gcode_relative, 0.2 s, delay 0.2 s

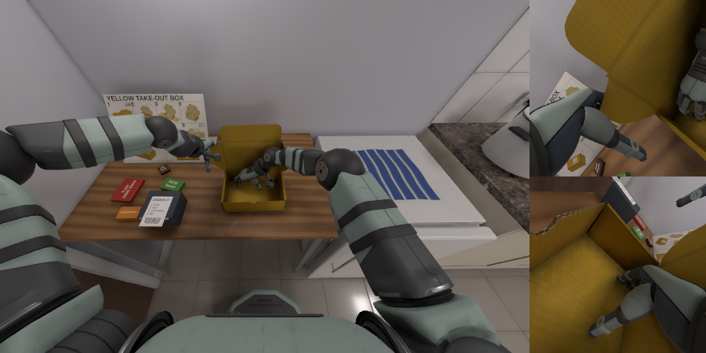R 561 69 14, -3 1 -100, 13 99 0, 81, tips 13 -11 103, 18 85 105, 3 88 105, -11 90 103. L 585 198 165, 8 0 -100, -100 5 -8, 81, tips 12 10 103, 18 -89 104, 3 -89 105, -10 -90 102. Base. Head 0 52. Camera 130 2 634, 62 0 -79, 0 -100 0

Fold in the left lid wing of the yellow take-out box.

T1 G91 G1 X-0.1 Y-0.4 Z-1.1
T2 G91 G1 X0.7 Y-0.6 Z-0.5
